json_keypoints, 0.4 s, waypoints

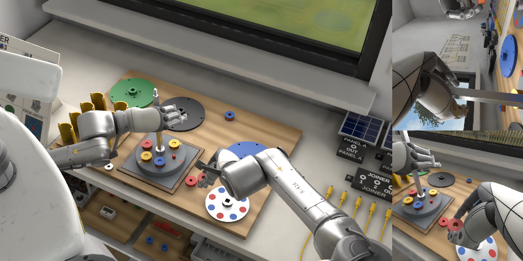R 507 122 141, -28 41 -87, 82 57 0, 14, tips 15 29 134, 17 69 135, 7 49 67, -11 46 60. L 559 324 166, 89 19 -42, -39 80 -46, 26, tips 14 -22 134, 16 -80 136, 7 -47 80, -11 -44 71. Camera 39 -471 1086, 42 56 -72, 80 -60 0
{"right": {"points": [541.1, 72.5, 244.9, 493.2, 112.4, 140.9, 521.1, 131.8, 141.1], "thumb": [15.0, 28.9, 133.9], "index": [17.4, 69.4, 135.5], "middle": [7.0, 48.7, 67.4], "ring": [-10.8, 46.2, 60.1]}, "left": {"points": [452.6, 301.4, 216.2, 550.3, 342.5, 155.5, 568.1, 305.9, 176.4], "thumb": [13.8, -21.6, 134.2], "index": [15.8, -80.1, 135.6], "middle": [7.0, -47.1, 80.4], "ring": [-11.3, -43.7, 71.0]}}

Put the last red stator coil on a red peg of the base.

{"right": {"points": [541.3, 72.7, 244.9, 499.2, 116.5, 140.9, 515.6, 127.9, 141.0], "thumb": [9.0, 52.8, 126.3], "index": [20.4, 46.7, 127.4], "middle": [6.9, 48.4, 67.8], "ring": [-10.8, 45.6, 60.6]}, "left": {"points": [453.5, 301.5, 210.8, 550.6, 342.2, 148.7, 568.5, 305.4, 169.7], "thumb": [13.9, -22.4, 133.3], "index": [15.7, -79.9, 135.6], "middle": [6.0, -47.0, 79.4], "ring": [-10.1, -43.8, 71.0]}}
